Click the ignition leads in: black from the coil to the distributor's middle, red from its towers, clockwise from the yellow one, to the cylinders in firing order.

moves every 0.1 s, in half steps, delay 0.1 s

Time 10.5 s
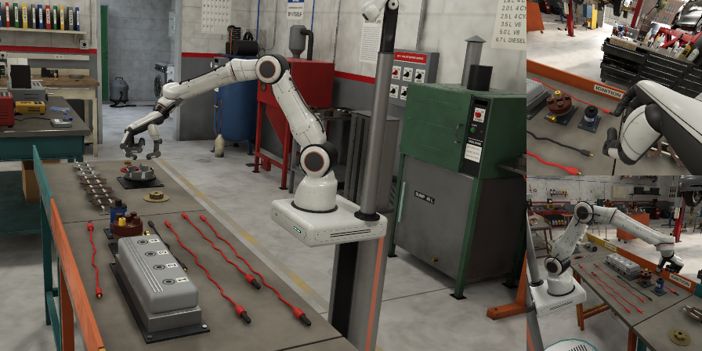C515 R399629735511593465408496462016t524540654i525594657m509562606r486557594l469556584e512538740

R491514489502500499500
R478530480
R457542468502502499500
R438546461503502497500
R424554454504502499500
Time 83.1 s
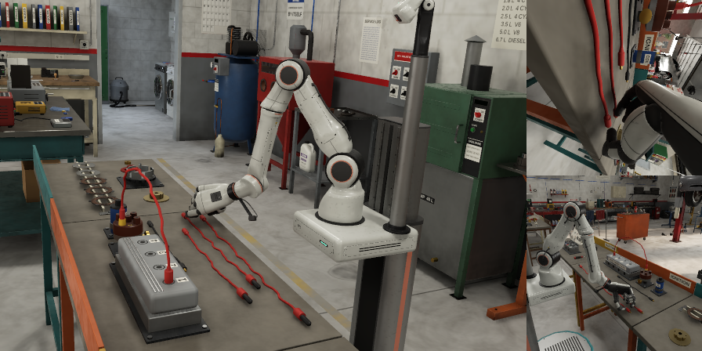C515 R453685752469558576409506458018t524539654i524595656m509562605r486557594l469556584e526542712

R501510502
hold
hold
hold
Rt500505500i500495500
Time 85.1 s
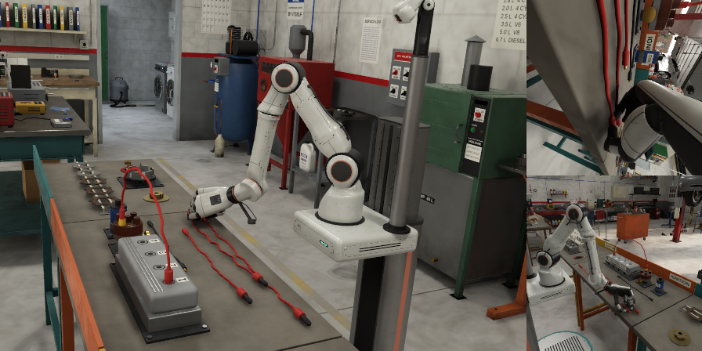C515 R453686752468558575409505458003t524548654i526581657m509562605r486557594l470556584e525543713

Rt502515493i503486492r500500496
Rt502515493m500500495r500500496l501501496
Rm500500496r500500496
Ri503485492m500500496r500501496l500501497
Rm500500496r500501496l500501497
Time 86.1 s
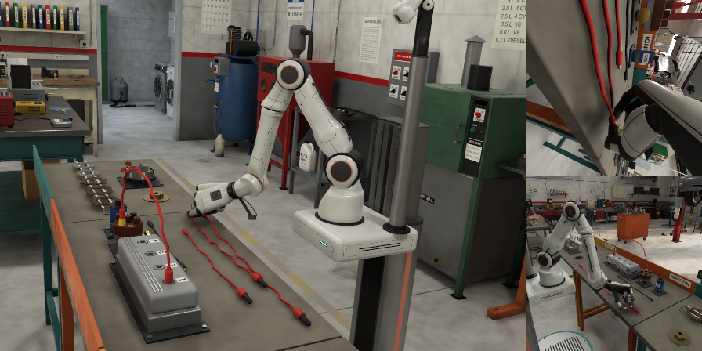C515 R453678751468561573409502458001t524550654i527581657m509563591r486559581l469559573e537535709

R503416469452506509500
R506420466450510509500
R504422465451512507500
R502426465454512505500
R496426461457512505500
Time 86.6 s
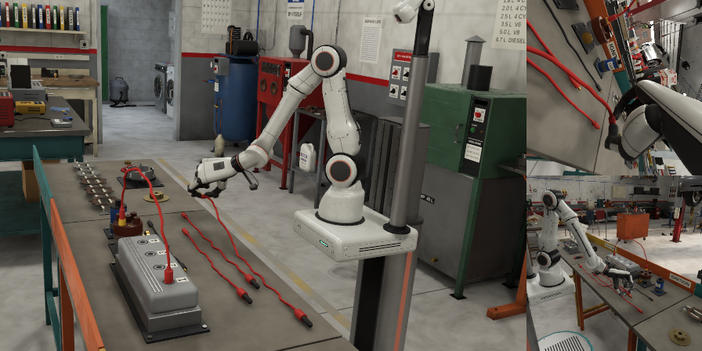C515 R453658740467583544407479469002t524550654i527581657m509564589r486560580l469559572e563525701

R492430457460512505500
R488434452461512504500
R484444450461512504500
R479450447460512502500
R472456442460510500500
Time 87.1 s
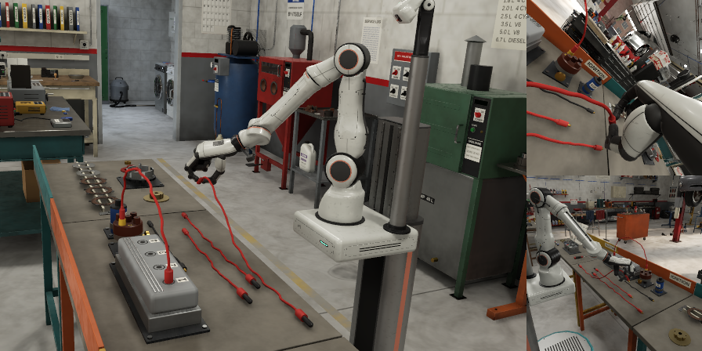C515 R450641726467593515406468490002t524550654i527581657m509564589r486560580l469559572e576524695

R463462434462508498500
R452470428461508497500
R442476418461506494500
R434482412461504491500
R431488412463500490500
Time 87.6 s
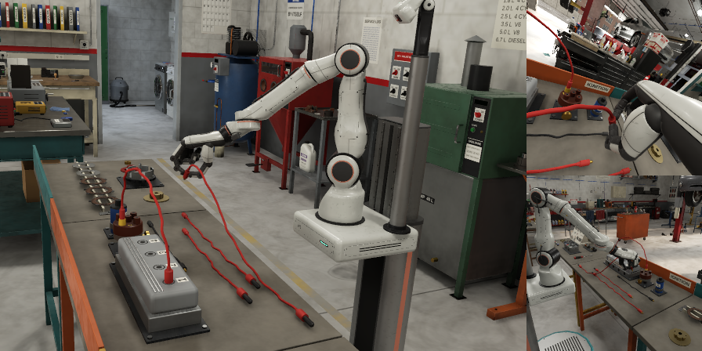C515 R438633704472594483404473508002t524550654i527581657m509564589r486560580l469559572e570524697

R429496413464496488500
R425502414463494487500
R425512417463494487500
R426522421464492486500
R435534429467492486500
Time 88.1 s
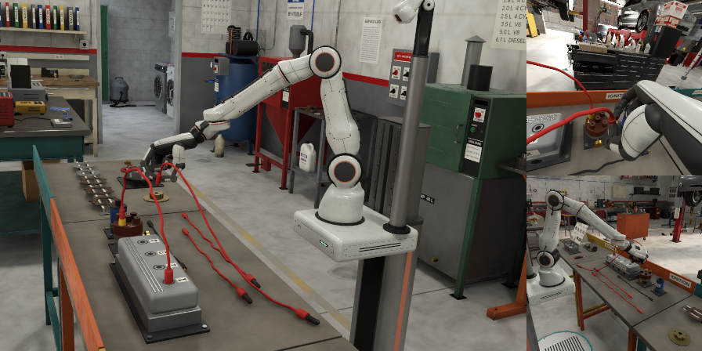C515 R419634679487587453401490510002t524550654i527581657m509564589r486560580l469559572e545530699

R447544443473496489500
R464552460481498493500
R482552481490500498500
R496548495494500500500
R501536502
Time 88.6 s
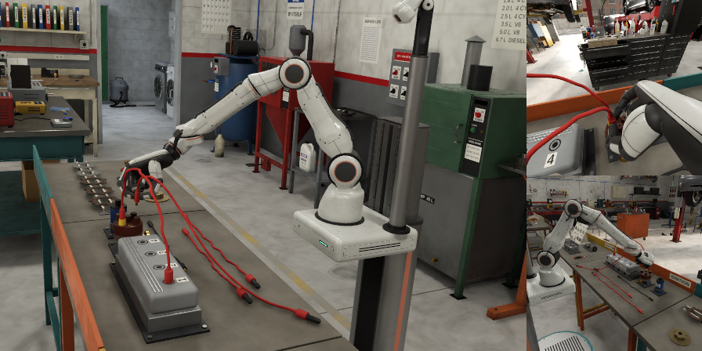C515 R409647667497579439400501506001t524550654i527581657m509564589r486560580l469559572e528539700

R501524502
R503510500500502503500
hold
hold
hold
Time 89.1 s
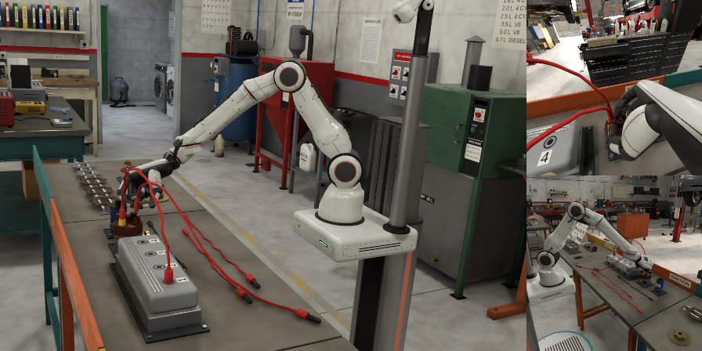C515 R409651667496578438400500507001t524550654i527581657m509564589r486560580l469559572e526540700

hold
hold
R504498502
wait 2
R506500500
R508504501
R506506500
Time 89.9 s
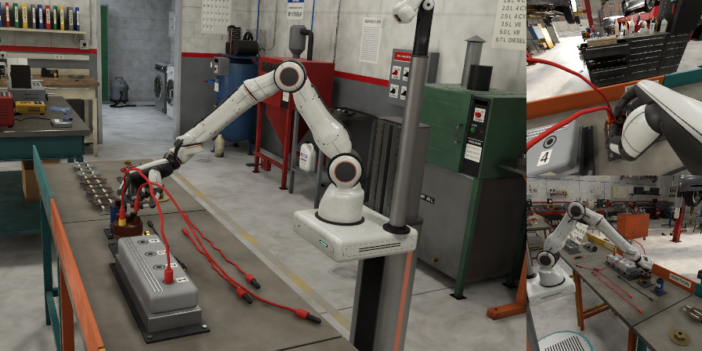C515 R410652667496578438400500507001t524550654i527581657m509564589r486560580l469559572e526540700

R503508500
R503510500
R503510500
R501512502
R500514500502500499500
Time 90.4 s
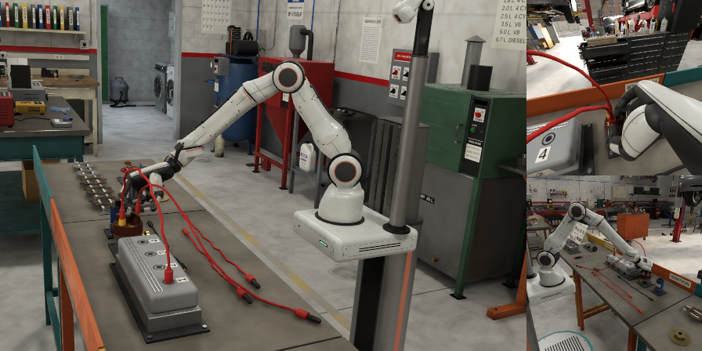C515 R410655667496578438400500507001t524550654i527581657m509564589r486560580l469559572e525541700

R502512499
hold
hold
Rt502516493i501484491r499501499
R504508499t504524488i503477486r500501500
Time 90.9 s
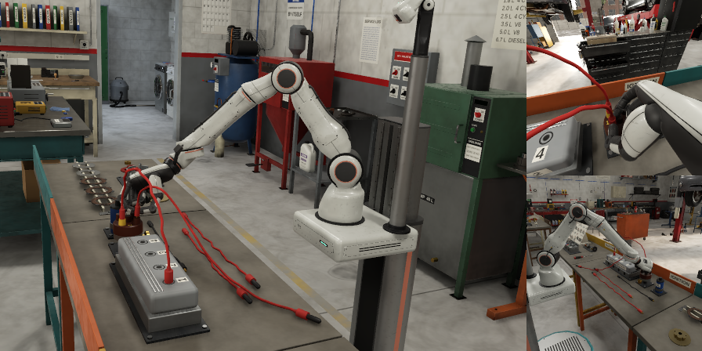C515 R409656667496579439400500507002t524550654i527581657m509564589r486560580l469559572e524542700

R504514499t504528484i505473482
R504520499t504529484
R504524499
R504526499
R504526499
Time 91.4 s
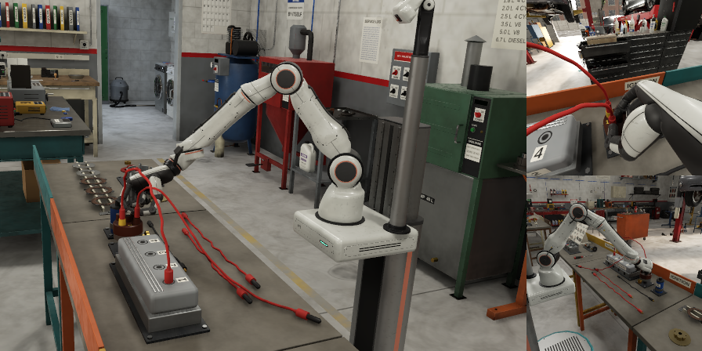C515 R409658667496579438400500507002t525550654i526581657m509564589r486561580l469559572e523542700

R504530499
R504534499
hold
hold
hold
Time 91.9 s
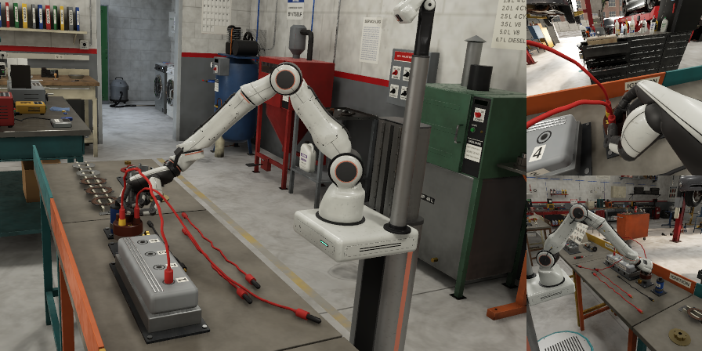C515 R409658667495579438400499507002t526550654i527581656m509564589r486561580l469559572e523543701

R500502500
R503504500499500498500
R503500500498500501500
R503494500
R503492500
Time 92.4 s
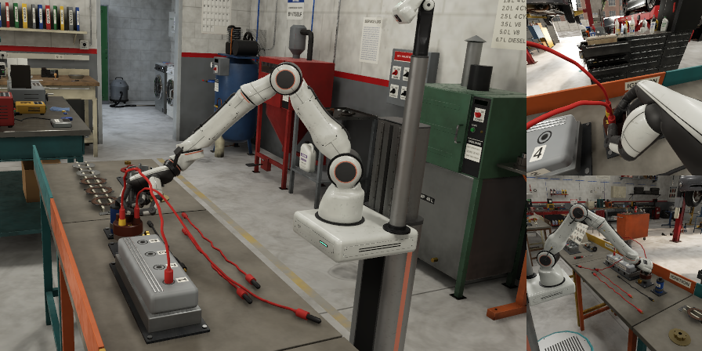C515 R409658667495579439400499507001t526550655i526581657m509564589r486561580l469559572e523542700

hold
hold
R501496502t502515493i503485492
R503498500500500500500t501500500i500499500
Rt500499500i500501500
R503494500t500498500i499502500
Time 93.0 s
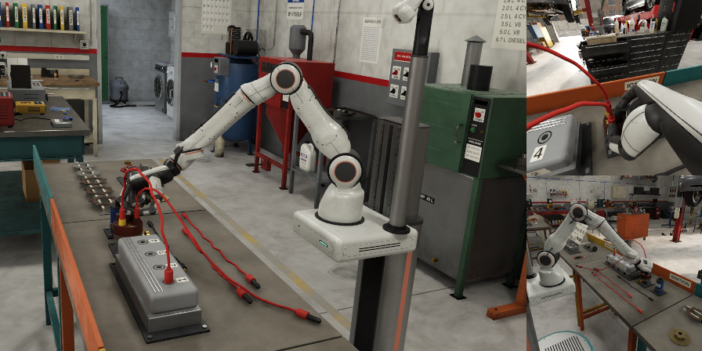C515 R409657667496579438400500507003t525549655i526582658m509564589r486561580l469559572e524542700

R504476505t500498499i500502499
R506456510500502500500t500497499i499502499
R521440519502512499500t500492499i499509499m500498506r500499502l500498504
R542438522502524499500t499492500i498510499m500499508r500497509
R568462516505540496500m500500508r500499507l501497505
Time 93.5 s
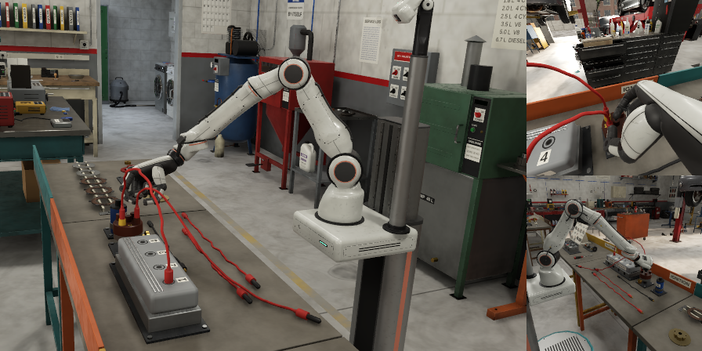C515 R413646671490579439401500516014t525542654i525591657m509563595r486559583l469557575e535535700

R589494503508550491500t499498500m500500508r500499504l501499507
R599520484508548485500m500499507r500500503l501500505
R600530470507544481500m500499506l500500504
R597534454506538476500i500499500m500500503r499500503l500500503
R599536440506534474500m500500502r499500503
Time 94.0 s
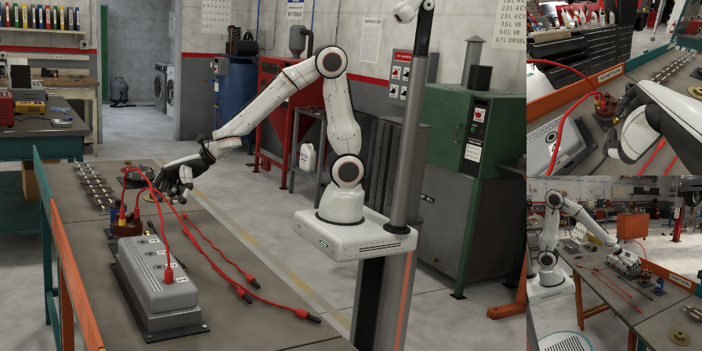C515 R437648667477584452418510557017t524540654i524594656m509562605r486558590l469556583e560525693

R600540429507530471500l501500502
R599536422505528469500r500499502
R596526421503526469500
R594522423501522467500r500499501
R594518423502522465500
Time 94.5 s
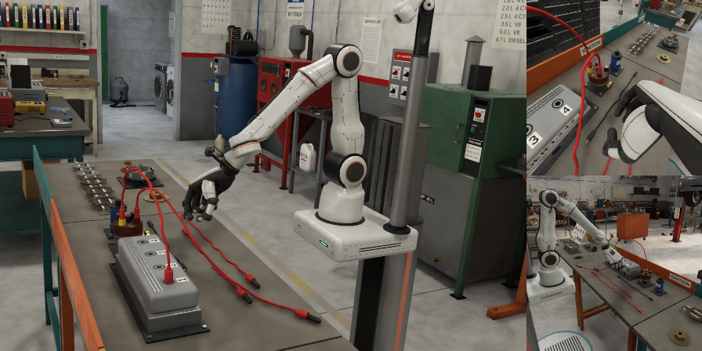C515 R463655649486591461442524578017t524540654i524593656m509562605r486557593l470556585e566525688

R593516424502522462500r500500501
R591514425502522459500
R590510424501524457500
R587508421501526455500
R586508419500526453500
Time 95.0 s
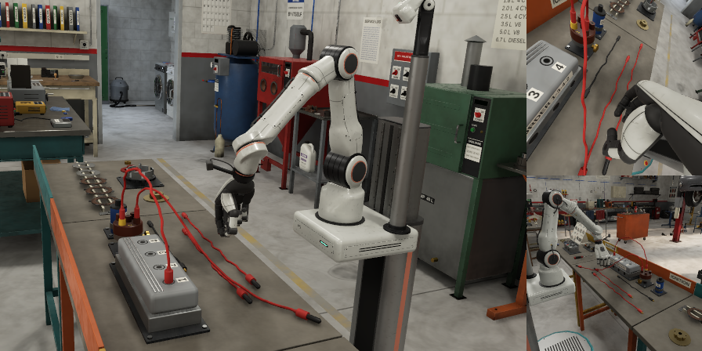C515 R489658629508593465474536590017t524540654i524593656m509562605r486557594l470556585e560527679

R584510416498528452500
R581510413500528450500
R578510413500528448500
R578512413500528448500
R580516414500530448500
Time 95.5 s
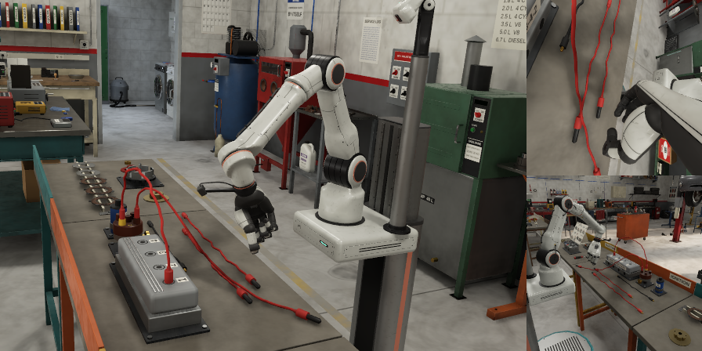C515 R512660605537585462516534592017t524540654i524593656m509562605r486557594l470556585e547536662

R579518417501528449500
R579520420501528449500
R574522424503528451500
R568526432502526453500
R559532442502522459500
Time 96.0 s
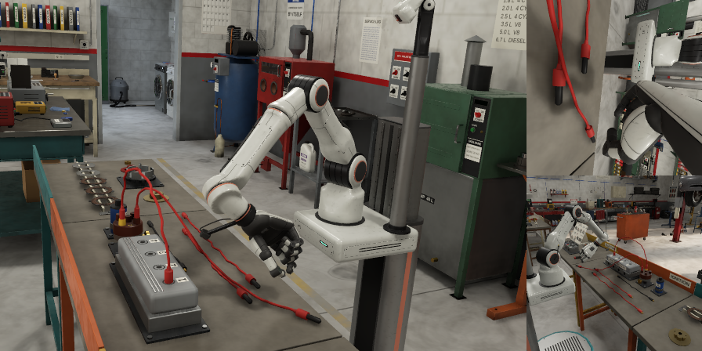C515 R533665584559566454551514585017t524540654i524593656m509562605r486557594l470556585e535551646

R546538458500516472500
R531544474499508483500
R518540487498504491500
R512534495
R506518500
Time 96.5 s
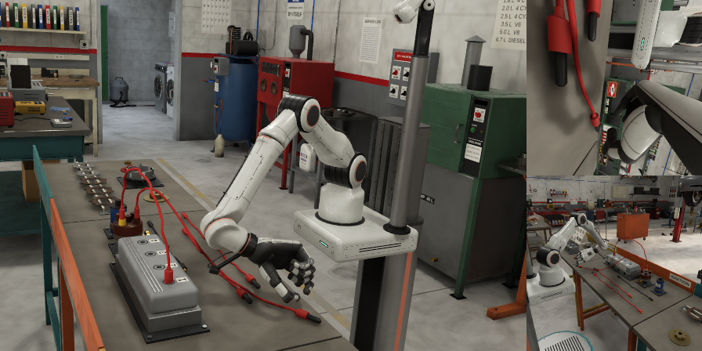C515 R541675577565557450558504581017t524540654i524593656m509562605r486557594l470556585e531562639

hold
hold
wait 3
R500500503
hold
hold
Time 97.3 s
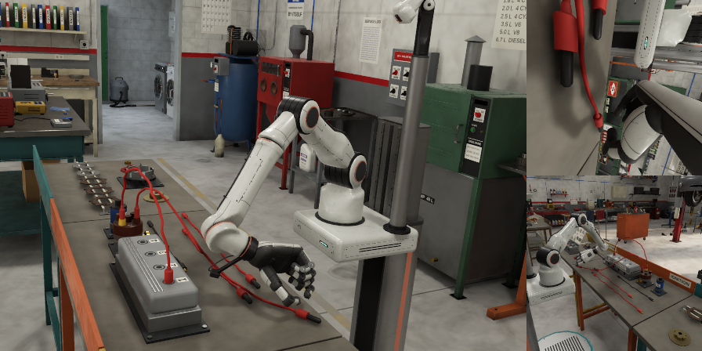C515 R541676577565557450559505581017t524540654i524593656m509562605r486557594l470556585e530562639

hold
R503504503501500502500t500497500i500503500
R503512503
R503518500500500503500
R503520500501500504500
R507524499
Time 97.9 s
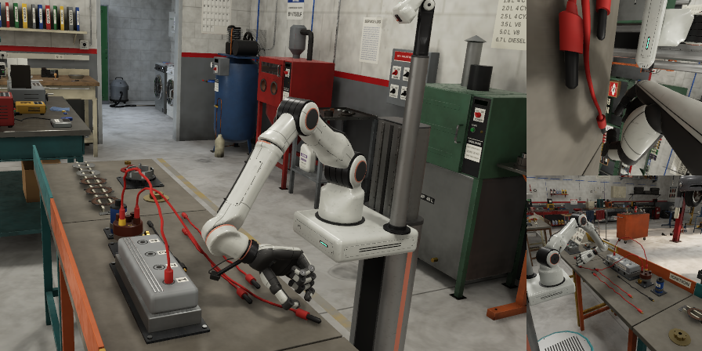C515 R541680576564559450559505581021t524537654i524596656m509562606r486557594l470556585e530564637

R507528496
R506528498
R504520502
R503510503
hold
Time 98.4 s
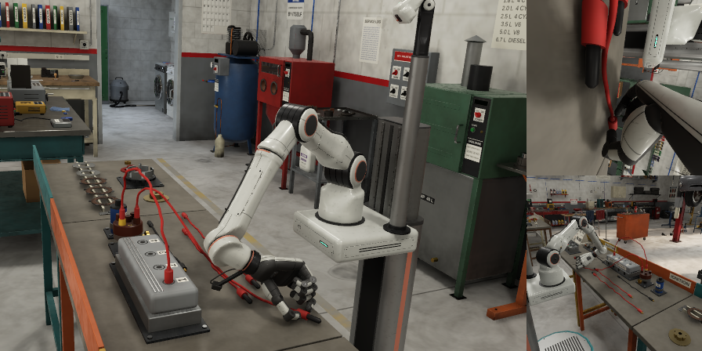C515 R543687576563559450558505581021t524537654i524596656m509562606r486557594l470556585e530567635

hold
Rt501505500i500498500
R501500502t500507500i500495500
Rt500506500
Rt500502500i501495500
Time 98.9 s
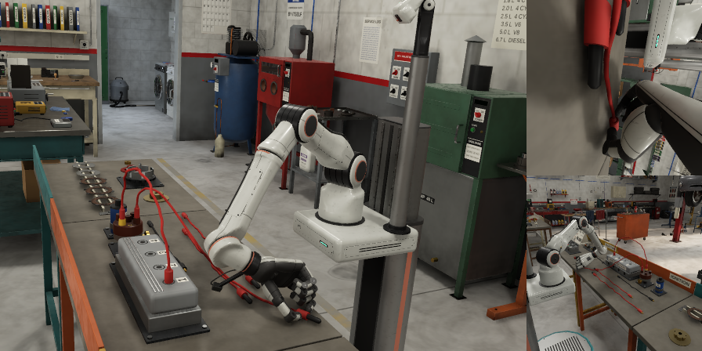C515 R543687576563559450559505581014t524543654i524593656m509562606r486557594l470556585e530567635

R500500503t500496500i501495500
Ri501495500
Ri500495500
Ri500495500
Ri500495500
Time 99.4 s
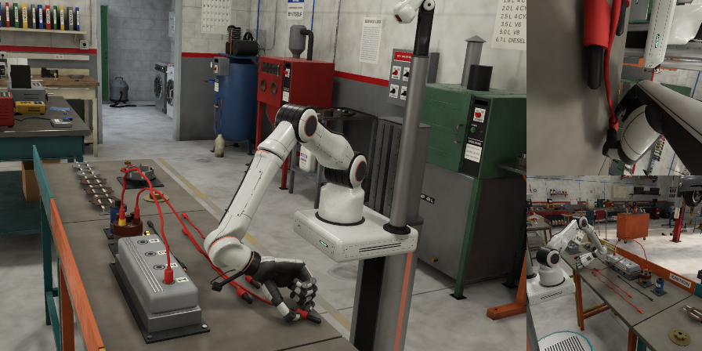C515 R543687576563560450559505581015t524539654i525588657m509562605r486557594l470556585e530567635

Ri501495500
Ri501495500
Ri501495500
Ri500495500
Ri500495500
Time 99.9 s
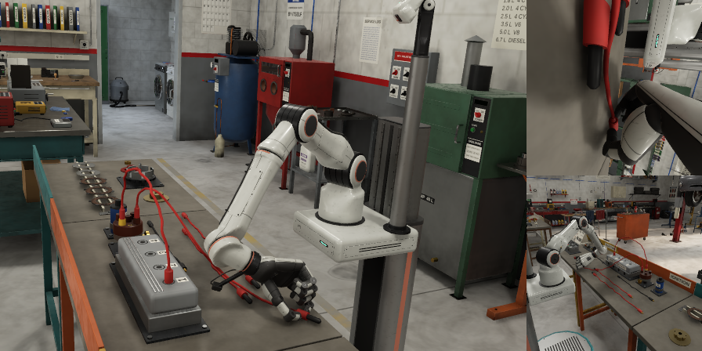C515 R543687576563560450559505581012t524539654i526582657m509562605r486557594l470556585e530567635

Ri501495500
Ri501494499
Rt500503500i500499499
Rt501510498i501495497m500500498r500500498l500500498
Rt502515496i502490495m500499495r500500496l500500496
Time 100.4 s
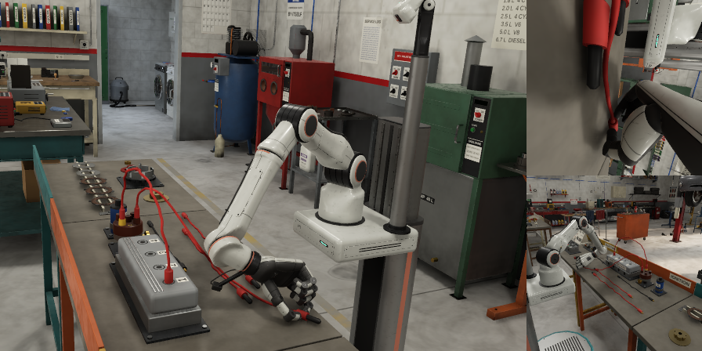C515 R542687575563560450559505581009t524541654i526579657m509562605r486557593l470556584e530567635

Rt502517494i503486492r500500496l501500496
Rm500500495r500500496l501501496
Rt502516494i503485492m500500495r500500496l501501496
Rr500501496
R498494504m500500496r500501496l501501497
